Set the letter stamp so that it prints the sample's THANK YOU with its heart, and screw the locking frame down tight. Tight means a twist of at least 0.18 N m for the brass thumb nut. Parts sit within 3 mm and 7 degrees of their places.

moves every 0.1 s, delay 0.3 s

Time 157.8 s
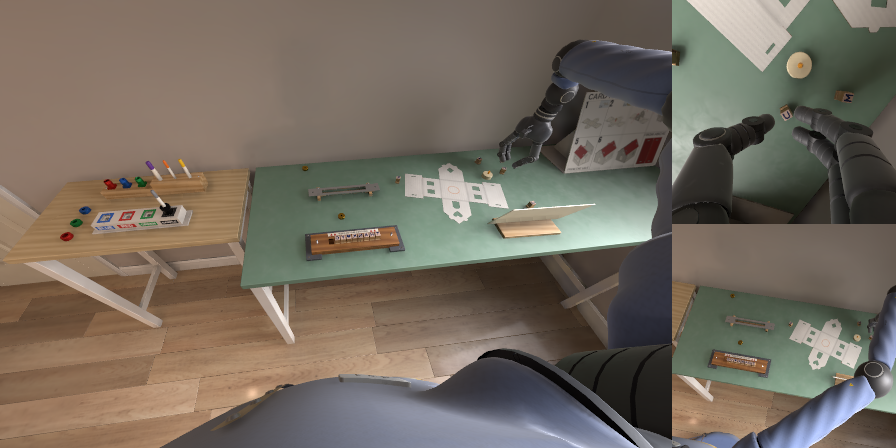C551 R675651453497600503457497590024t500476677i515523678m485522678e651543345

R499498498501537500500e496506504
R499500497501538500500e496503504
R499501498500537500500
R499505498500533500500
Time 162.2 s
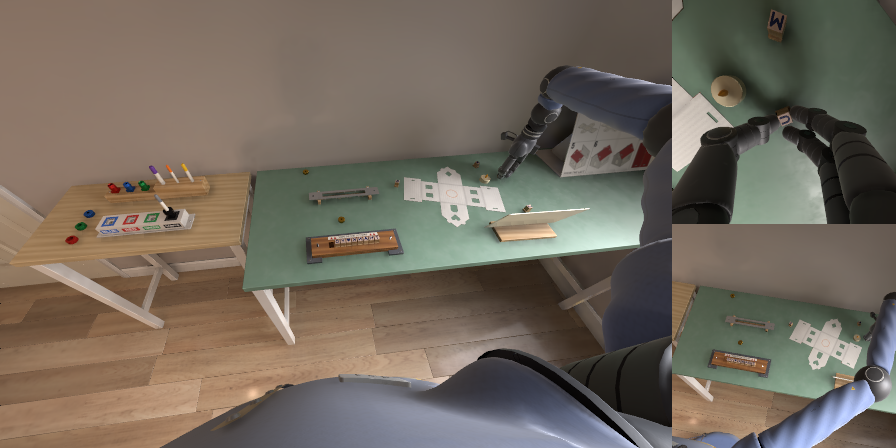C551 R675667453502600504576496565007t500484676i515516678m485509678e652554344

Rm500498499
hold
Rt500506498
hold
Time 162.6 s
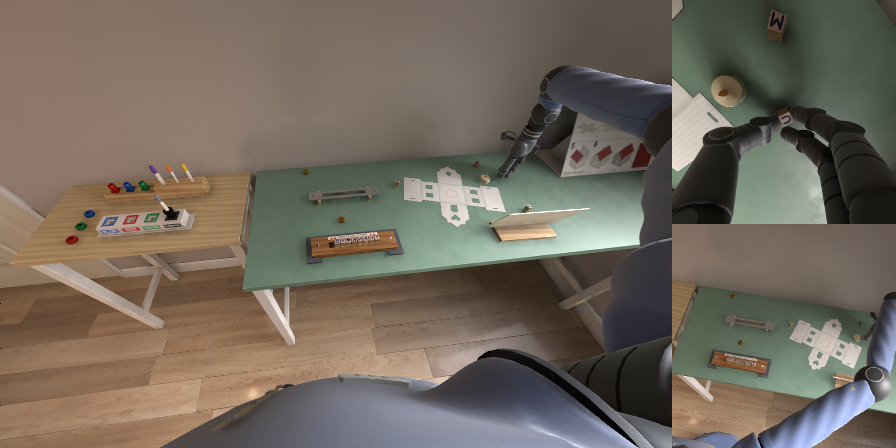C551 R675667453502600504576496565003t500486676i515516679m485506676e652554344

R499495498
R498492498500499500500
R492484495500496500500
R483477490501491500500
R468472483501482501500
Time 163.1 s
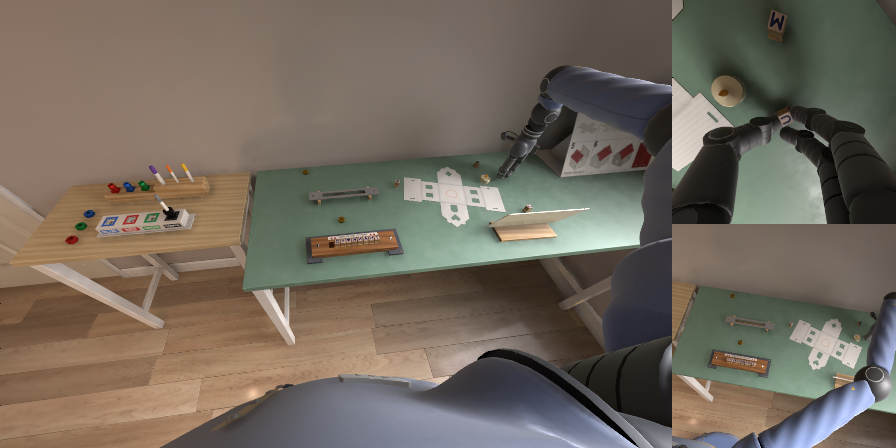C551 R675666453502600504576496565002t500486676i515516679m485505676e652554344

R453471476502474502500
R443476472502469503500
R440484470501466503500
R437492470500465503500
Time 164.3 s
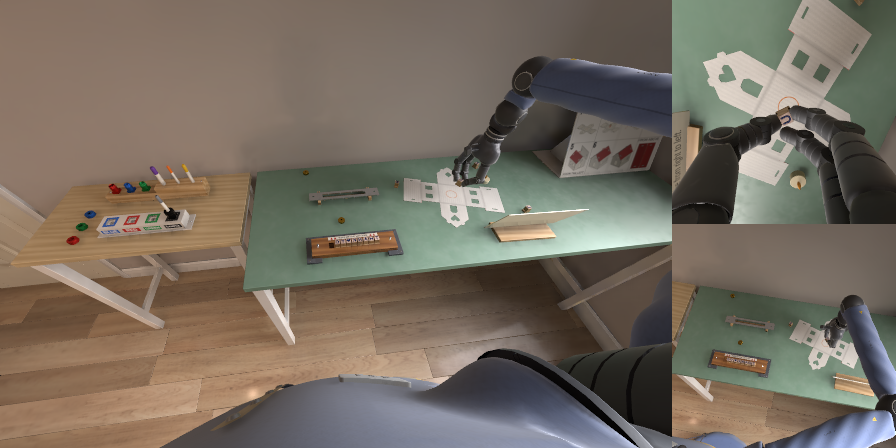C551 R615652424488599504468493594002t500486676i515516679m485505676e670547324

R437498470497465503500e477498527
R436499471497465503500e472492531
R435500471496465503500e464476536
R436499471496465502500e456464539
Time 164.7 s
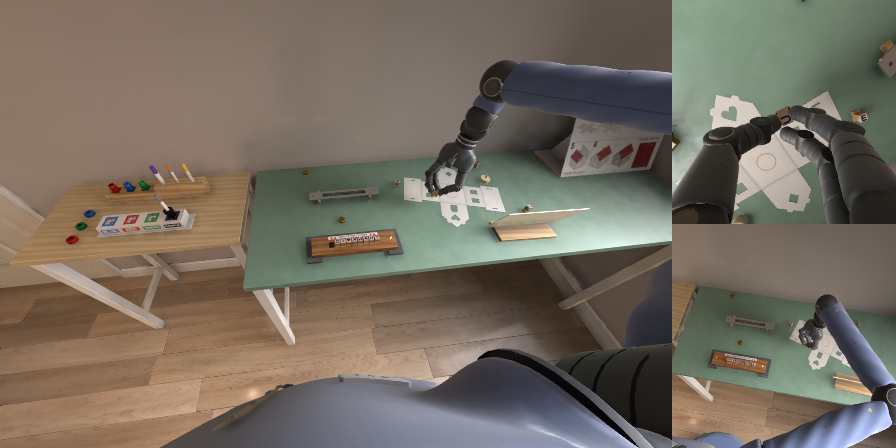C551 R588651411485599494424492565002t500486676i515516679m485505676e665544331

R436498471497465502500e451472539
R437499470496465501500e449487539
R438499470496465501500e444492539
R437499471497465501500e438491537
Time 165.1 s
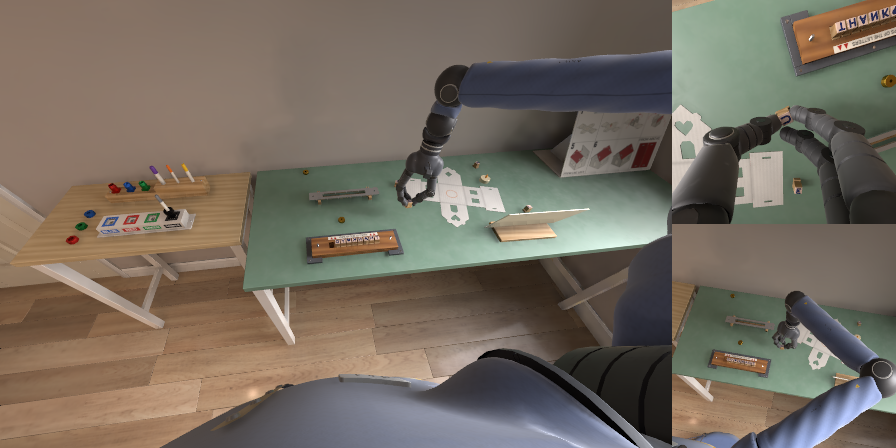C551 R561652398488598483402492518002t500486676i515516679m485505676e649534346

R437499471497466500500e434492535
R439498471497467500500e432493531
R441497472497468500500e429492527
R444500473497469499500e427496524
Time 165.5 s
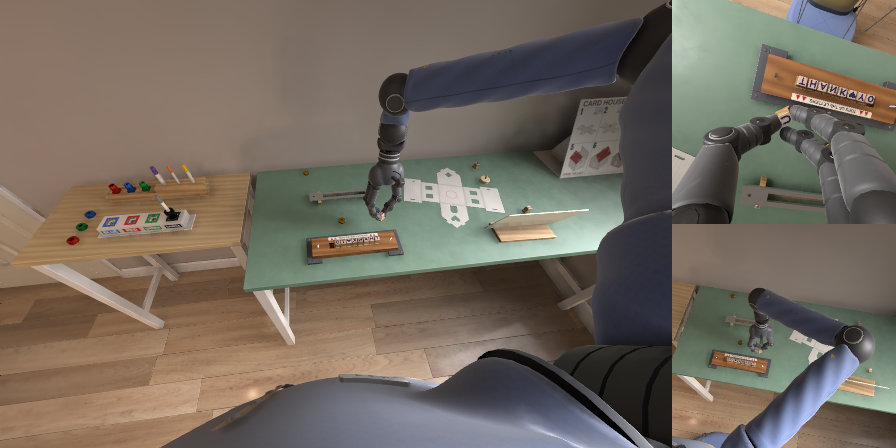C551 R534652385500597475407491465002t500486676i515516679m485505676e625528363

R445501474497470499500e425496519
R453505478498475499500e430489512
R465509482499481499500e441486506
R479511489500489500500e462493503
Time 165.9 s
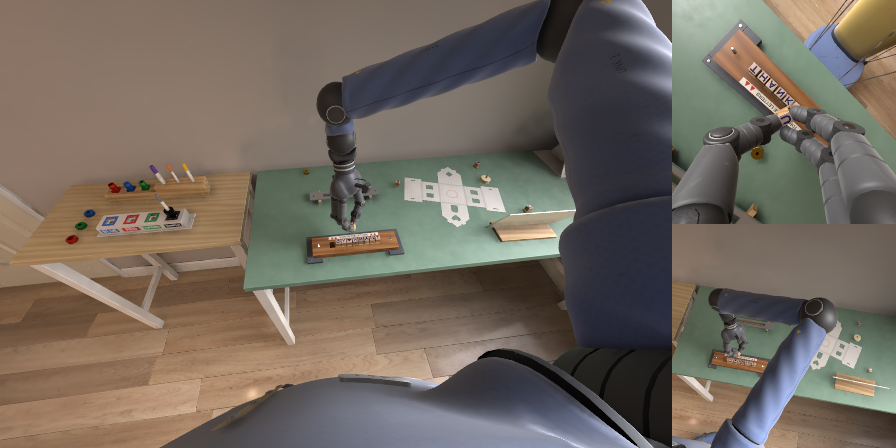C551 R509652373514596474435489425002t500486676i515516679m485505676e593524375

R492513494500496500500
R499510498
R500506499500500501500
hold
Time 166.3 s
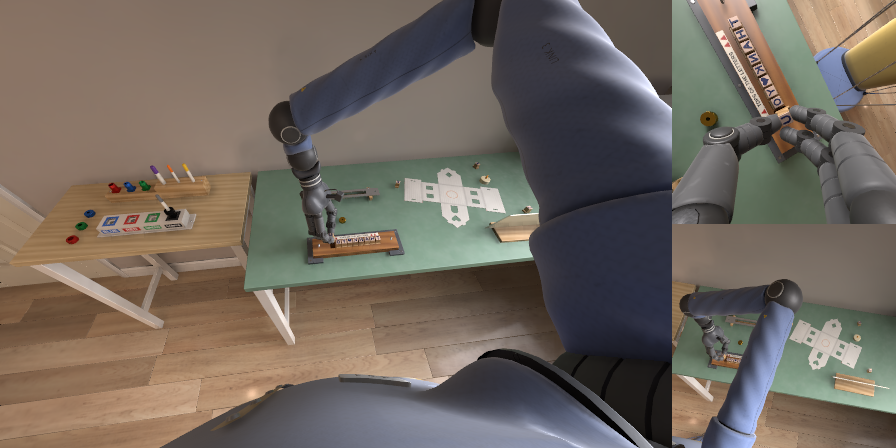C551 R494656365524595478460489409002t500486676i515516679m485505676e567520379

Ri500490496
hold
R499499499
hold
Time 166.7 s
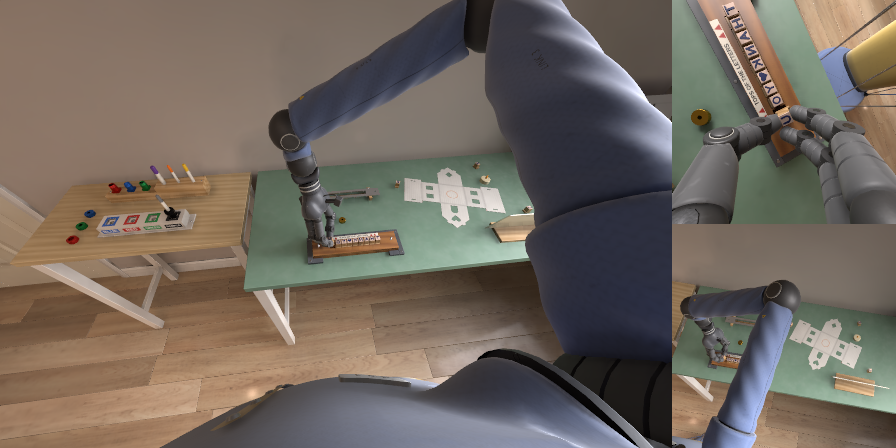C551 R493660365523595478461488409002t500486676i515516679m485505676e566522379

hold
hold
R500500499
hold
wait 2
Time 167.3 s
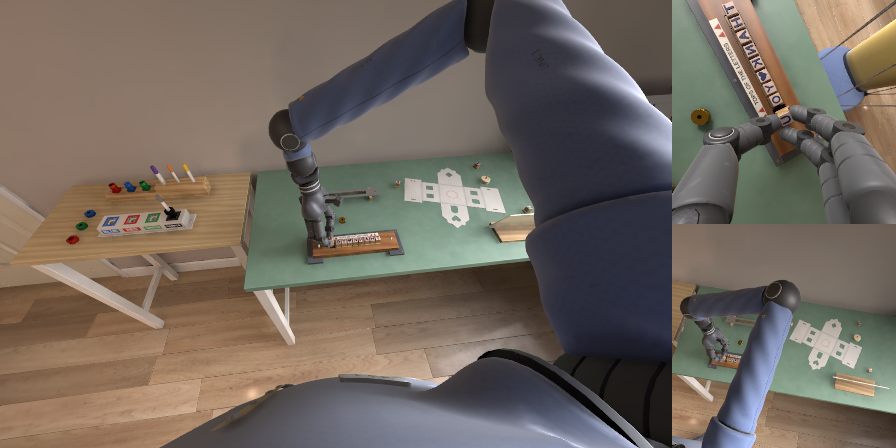C551 R493660365523595478460488409002t500486676i515516679m485505676e566522379

R501500500
R503501500500501501500
R503502499501502502500
R502502499501501502500
R501502499
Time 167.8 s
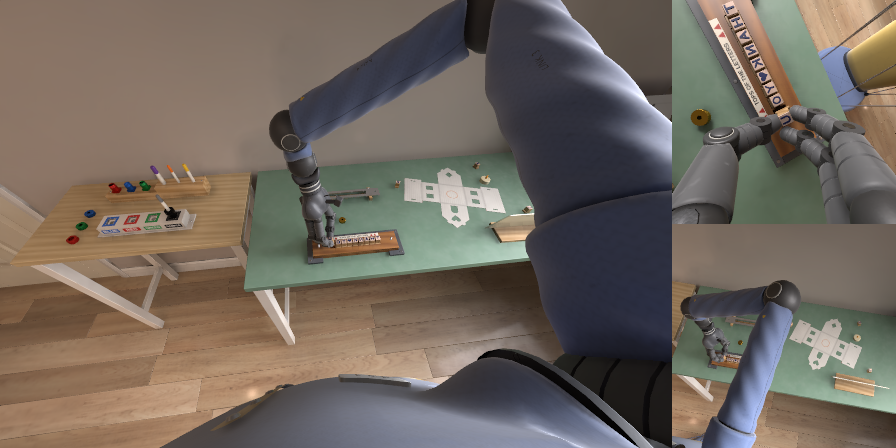C551 R493660365523595478460488409002t500486676i515516679m485505676e567522379

R499502499
R498502499
R498501499
R498500500
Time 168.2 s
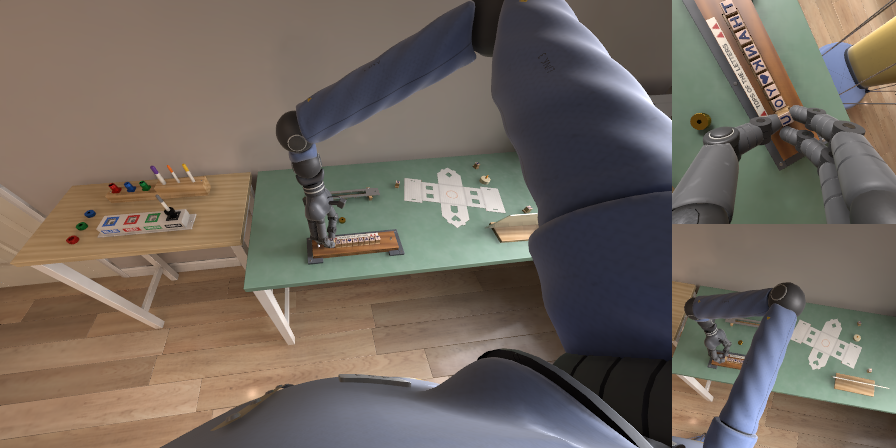C551 R495662366520595478459488409002t500486676i515516679m485505676e570524379

R497499501
hold
R499499499502500503500
R502500497504500507500
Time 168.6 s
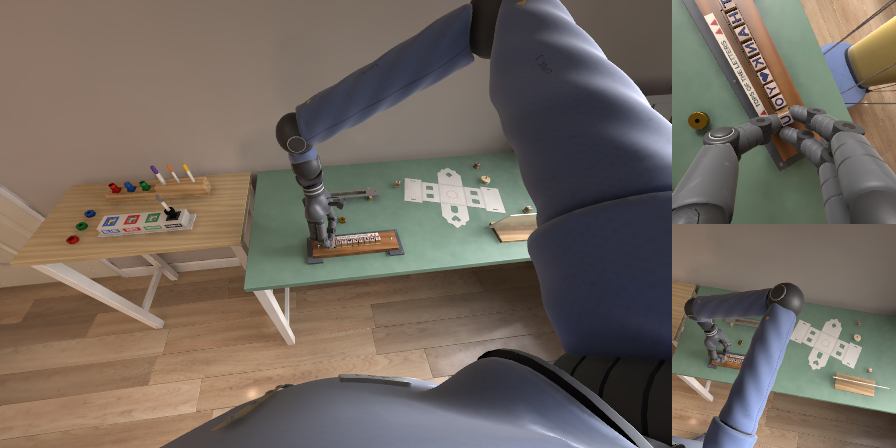C551 R494663366520595478459488409002t500486676i515516679m485505676e570524379

R504500496505500509500
R504500496506500510500
R503500497506500510500
R502500497505501509500
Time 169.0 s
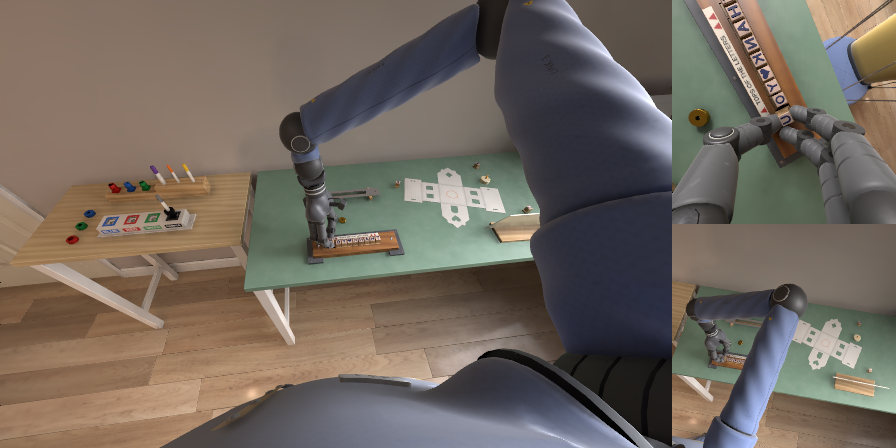C551 R494663366516597481460489409002t500486676i515516679m485505676e575525379

R501500498503501506500
R501500498502500504500
hold
hold
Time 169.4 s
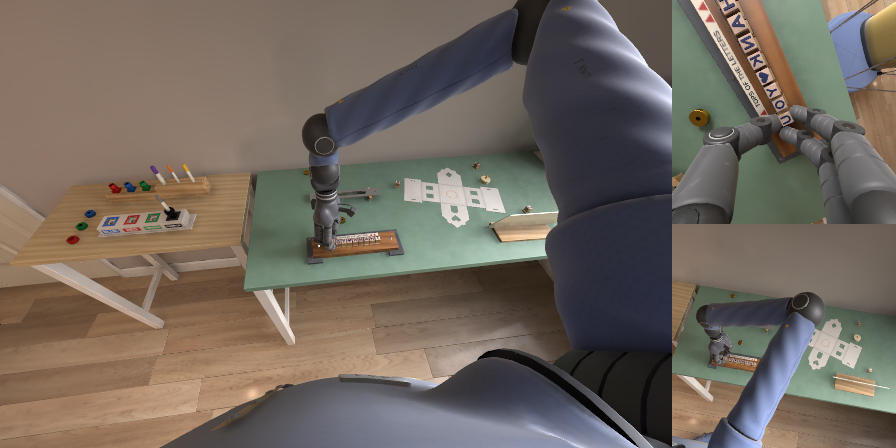C551 R495663365502599489461491408002t500486676i515516679m485505676e588527377

hold
Rt500503499i500495498
Rt500499500i500499500
Rt500498500i500501500m500502500
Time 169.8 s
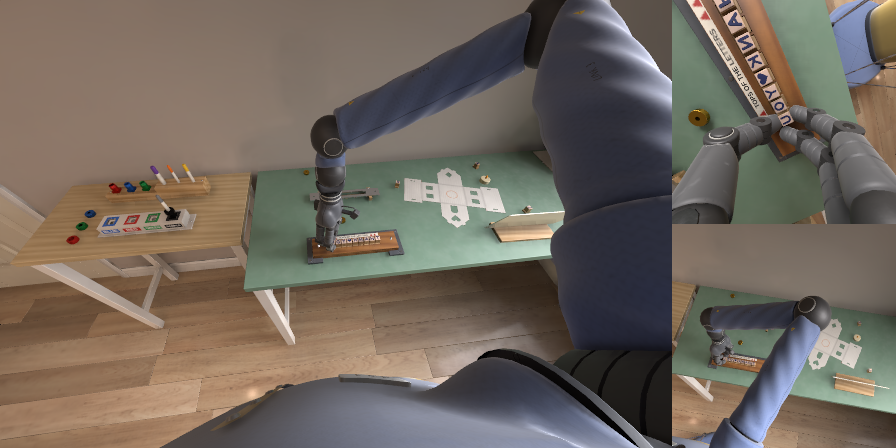C551 R495664365498600491462491408002t500486676i515516679m485505676e592527376

Rt500497500i500503500m500503500
Rt500496500i500504499m500505500
Rt500491500i500507499m500512501
Rt500490501m500513502
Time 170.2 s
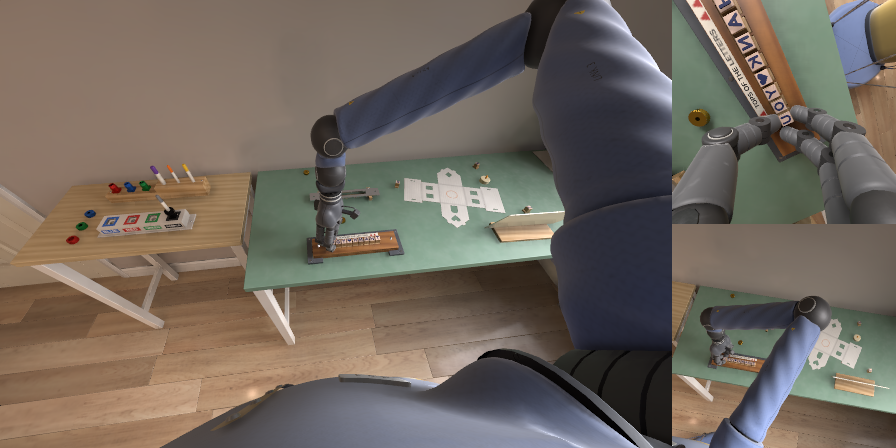C551 R495664365498600491462491408005t500485676i515518679m485506676e592527376

Rt500490501i500502500m500511502
Rt500492501
Rm500503501
R499498500t500486501i500507500m500510501
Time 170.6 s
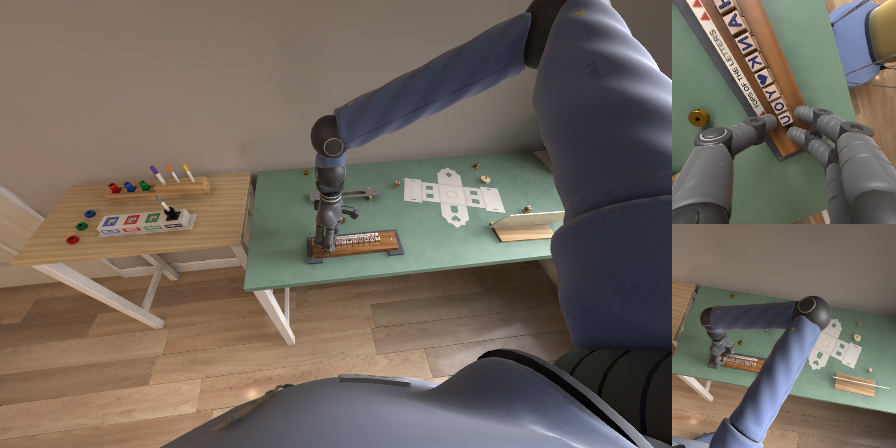C551 R495664365498600491462491408021t500478676i515524678m485518677e592527376

R499496500t500486501e500496499
R500489502501497500500t500488500
R501480507502492499500t500501500
R502477514504486499500t500506500
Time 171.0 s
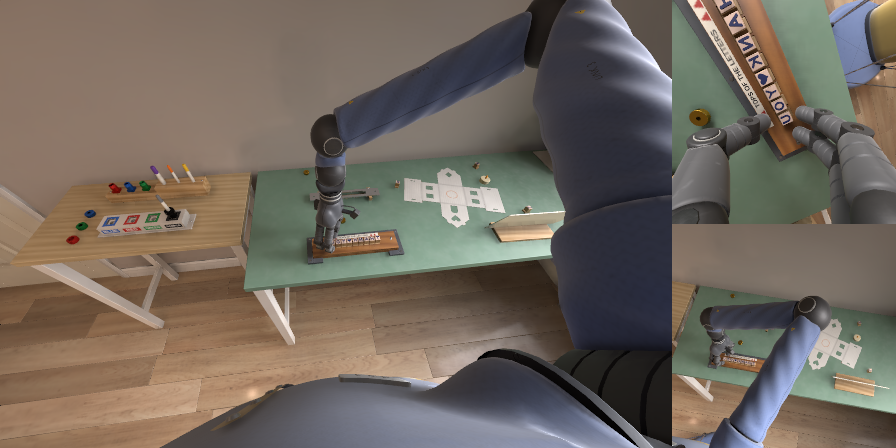C551 R495663365498600491462491408036t500467677i515526678m485526678e592527376

R504479521506479500500t500507500
R504484521505479500500e503482495
R503491514503486500500e501489497
R500497507502493500500
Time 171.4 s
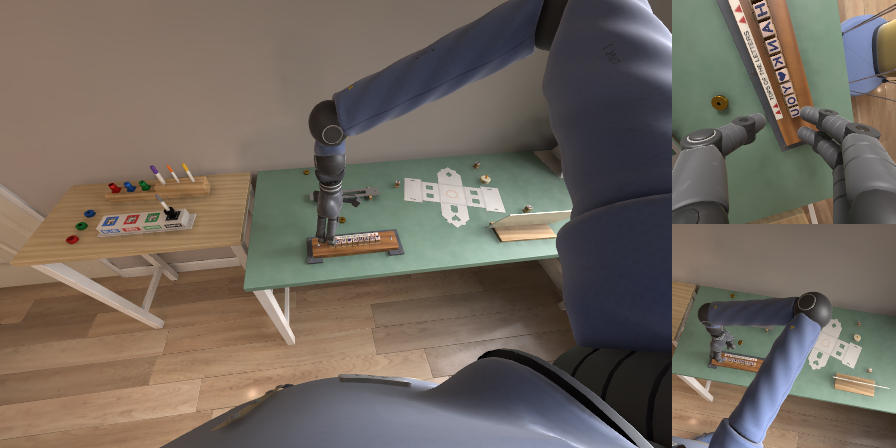C551 R497655370500600495477495403043t500465677i515530678m485530678e592520375

hold
R500499499
hold
hold
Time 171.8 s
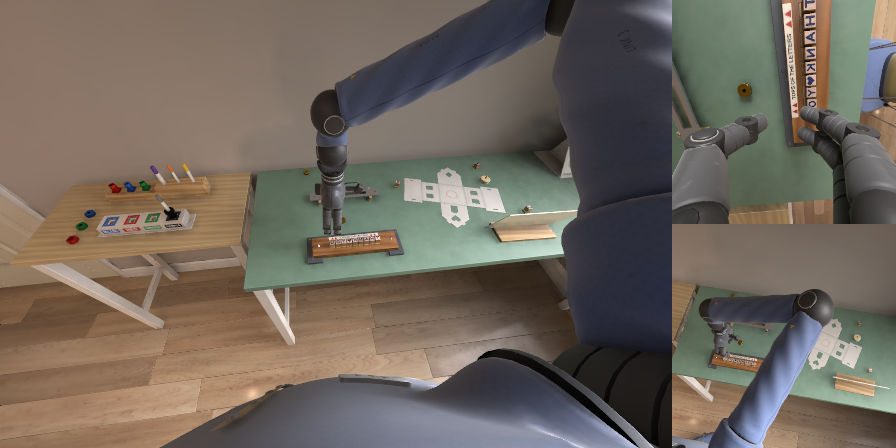C551 R498653376500600499496499400040t500468677i515530678m485530678e592515373

Rt500497501i500503501m500503501
Rt500484505i500517504m500517504
Rt500461505i500539504m500539504
Rt500449500i500546501m500546501
Rt500457495i500542496m500542496
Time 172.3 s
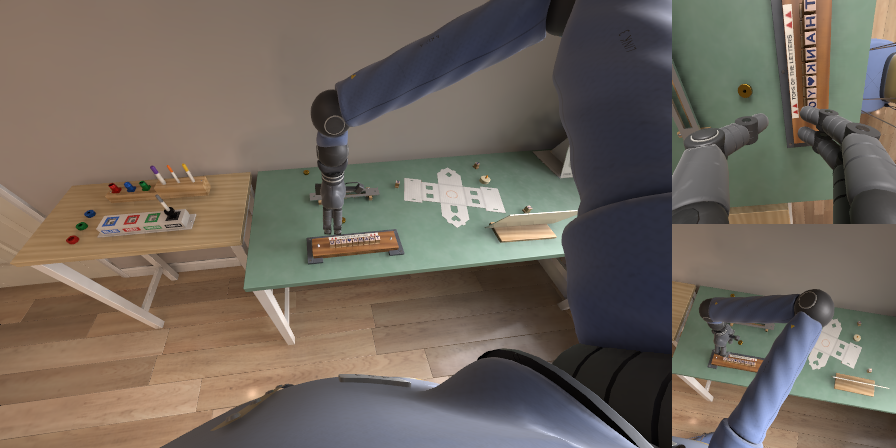C551 R498652376500600500495500400041t500467677i515531678m485531679e593514373

Rt500477495i500526495m500525495
Rt500490496m500512496
R499499499
Rt500498499m500502499
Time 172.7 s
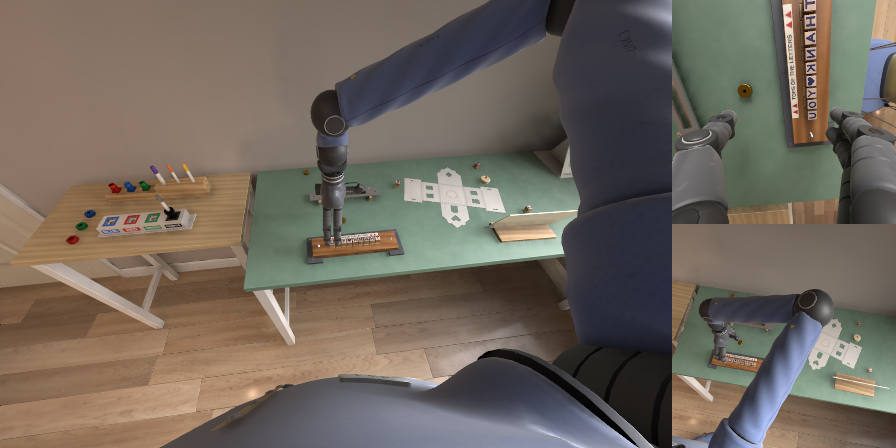C551 R498652376500600500495500400139t500417680i515578682m485578682e593514373

R499499500t500508500i500492500m500493500
R500499501t500513501i500488500m500488500
R501499505500499500500t500512500m500489500
R502499511t500509499i500490499m500490499
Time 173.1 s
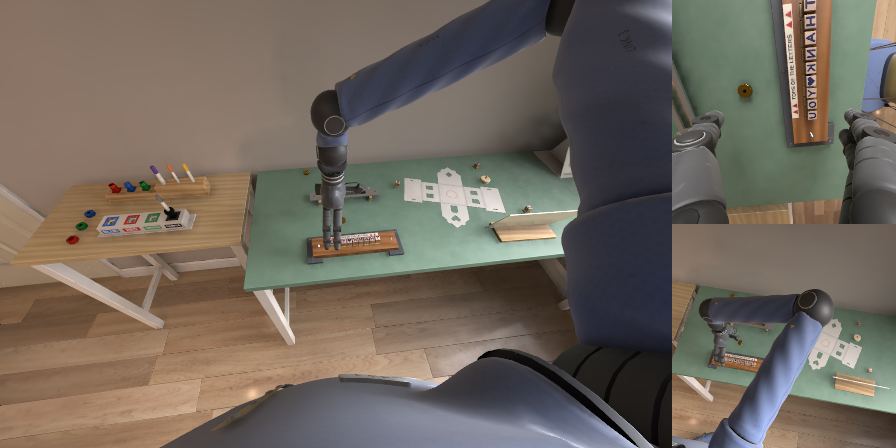C551 R498652376500600500495500400153t500408676i515590678m485590678e592515373

R503499518501498500500t500506499i500490499m500489499
R504499522501498500500t500506500i500489500m500489500
R505498524500498500500t500506500i500489500m500488500
R505498524500497500500t500507500i500488500m500488500e503500499
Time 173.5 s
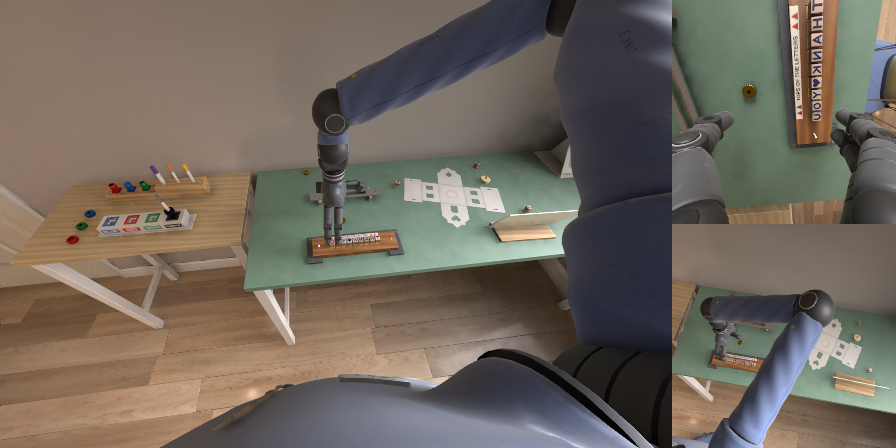C551 R499653379500600499496499400132t500422677i515577679m485576678e593515373

R505499525t500508500i500489500m500488500e501499499
R505499525501498500500t500508500i500488500m500488500
R505499524501497500500t500509500i500488500m500488499
R505498524501497500500t500509500i500488496m500488494
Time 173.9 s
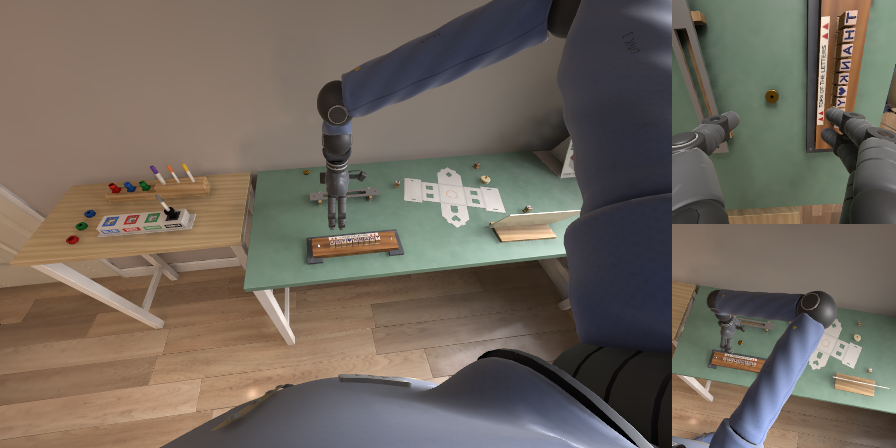C551 R501652390500600499500499400110t500430677i515563678m485561678e595515372

R505499524500498500500t500509500i500488490m500488488
R505499524500498500500t500509500i500488484m500492490
R505501525501498500500t500509499i500496492m500496492e496502502
R505504524501498500500t500512492i500497493m500497494
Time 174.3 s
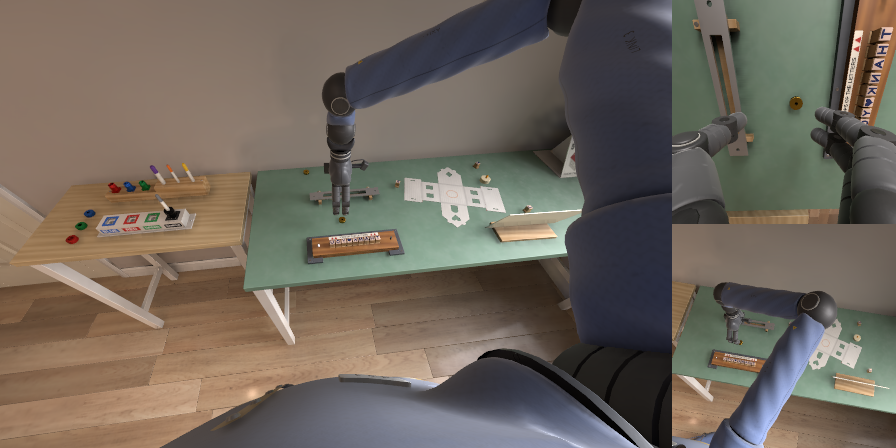C551 R504652401500600500504500400085t500440677i515548677m485546676e595514372

R505509524501497500500t500512487
R506515524t500511488i500499500m500500499
R505516523501498499500t500505499i500497499m500498499
R504515519501498500500t500497503i500499499m500500499
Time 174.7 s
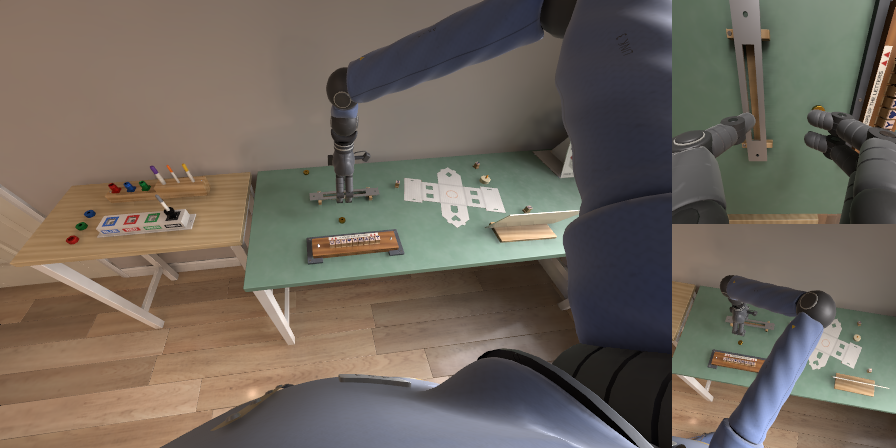C551 R506654412500600499507500400062t500453675i515537664m485537664e594516373

R502511513t500500498
R501506507501499500500m500500499
R500502502t500503497i500498500m500498500
Rt500501497i500501500m500500501
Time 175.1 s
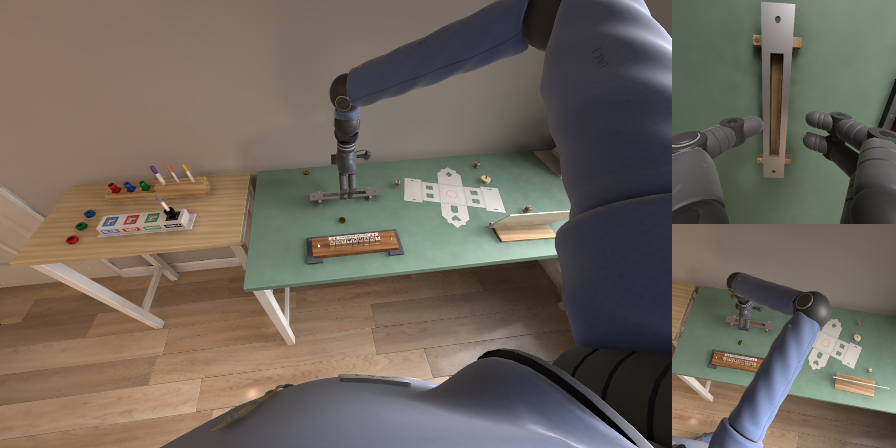C551 R509661422500600499511500401051t500461667i515534662m485535662e591521375

Rt500500498i500501500m500501500
Rt500500498m500501500
Rt500500499
hold
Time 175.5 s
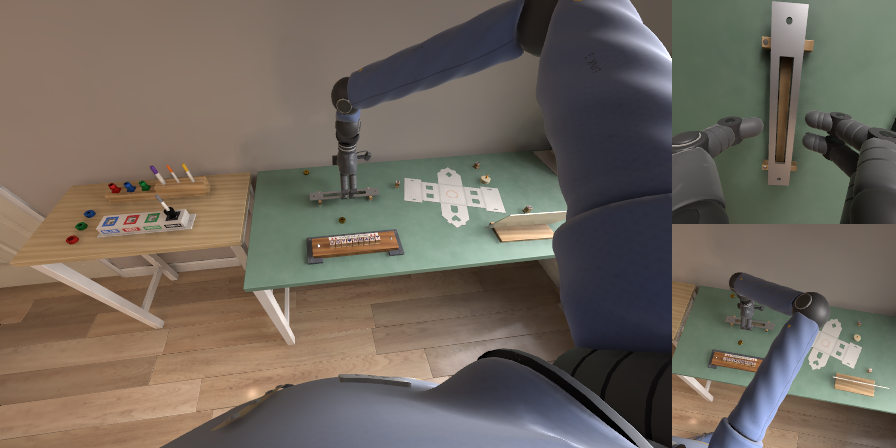C551 R509663425500600500512500401049t500463662i515534661m485535662e591522375

hold
R499498499
hold
R498498499
hold
R499498499
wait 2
R499501499
R498504500
R497507500
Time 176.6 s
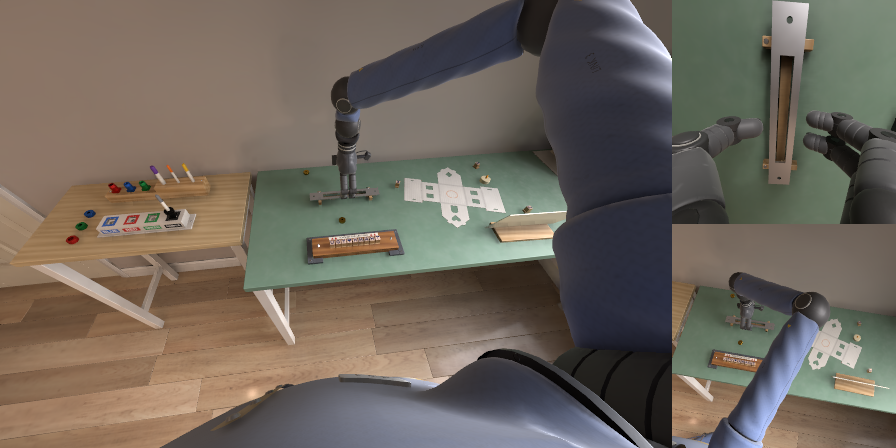C551 R509663425500600500512500401050t500463660i515535661m485535661e590522375

R498510500e493508503
R499511499
R499510499
R499508499
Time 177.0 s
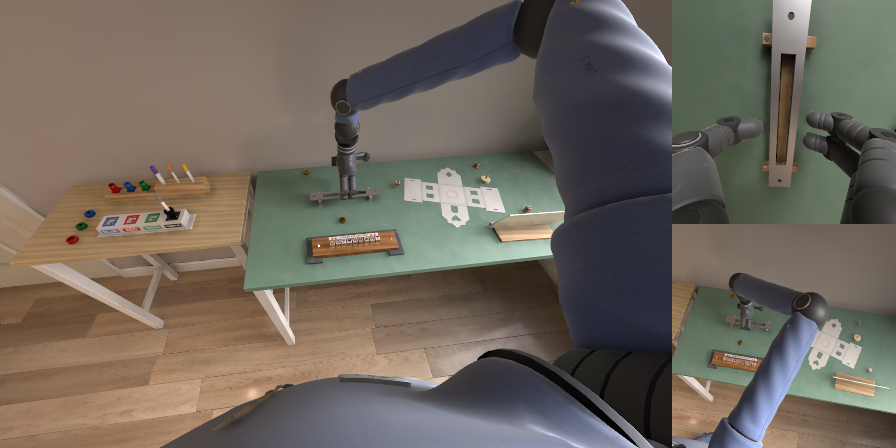C551 R508665425500600500512500401050t500463660i515535661m485535661e589524376

R499505499
hold
R499499498
R499499498t500504499i500496499m500496499
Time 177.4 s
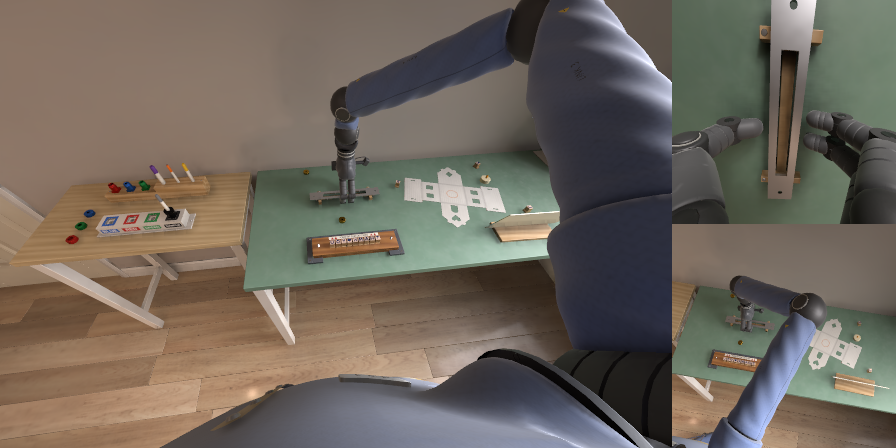C551 R508670425500600500512500401050t500463660i515535661m485535661e588526377

Rt500505499i500495499m500495499
Rt500504499
Rt500502499i500495499m500495499
Rt500507499i500494499m500494499
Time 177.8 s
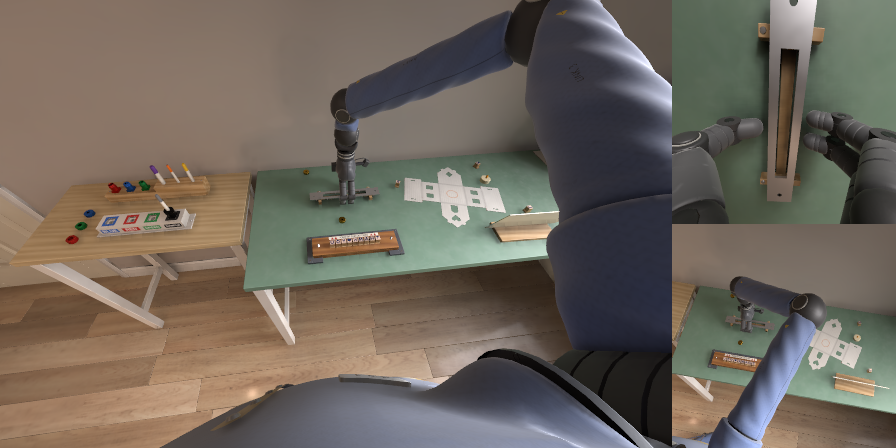C551 R508670425500600500512500401049t500464660i515535661m485535661e588527377

hold
Rt500501500i500495500m500495500
Rt500500499i500499499m500499499
Rt500501498i500498499m500498499
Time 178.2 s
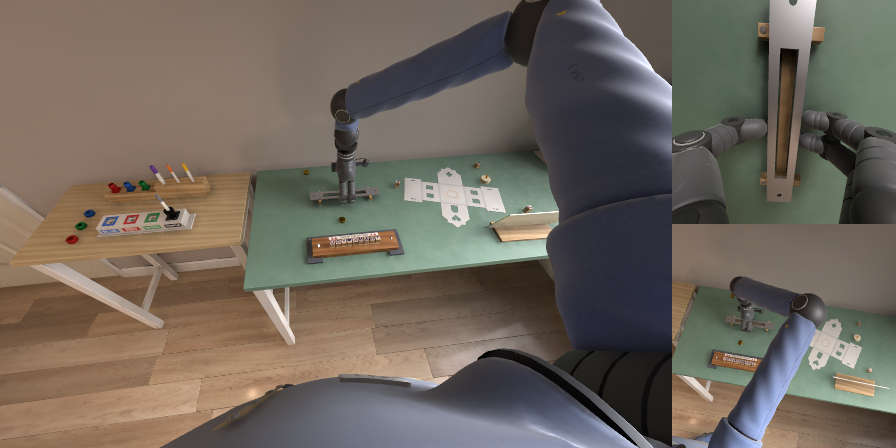C551 R508670425500600500512500401037t500469659i515529660m485529660e588527377

Rt500503498
Rt500504499i500498500m500498500
hold
Ri500497499m500497499
hold
R499497499
R499493498
R500486491
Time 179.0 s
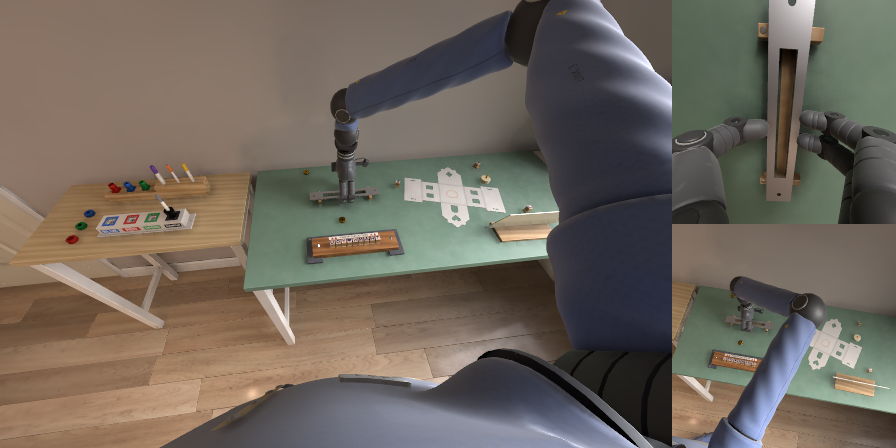C551 R508670425500600500512500401034t500471658i515527660m485527660e588527377

R502480481
R504476465e516486493
R506478448t500504498i500497499m500496499e523484490
R507485438i500496499e524489490
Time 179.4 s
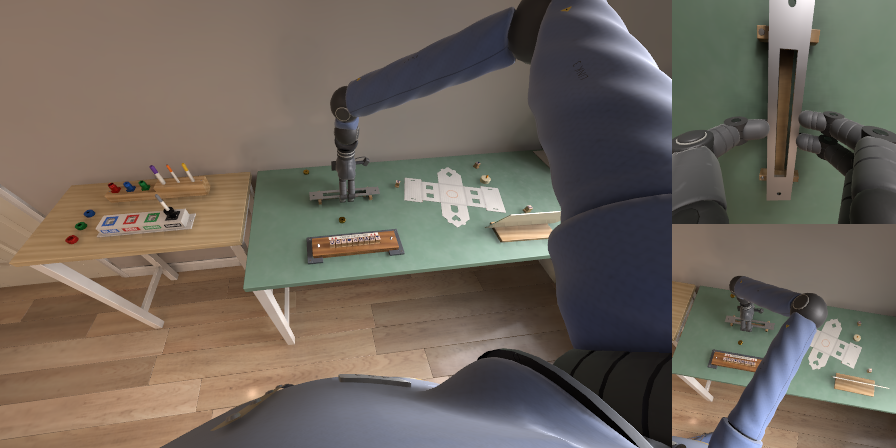C551 R508668424500600500512500401033t500471658i515526660m485526660e589525376

R507493434t500505498e522496492
R507497432t500506498i500495498m500495498e520499493
R507500433e517501494
R506503440i500494498m500494498e511506497
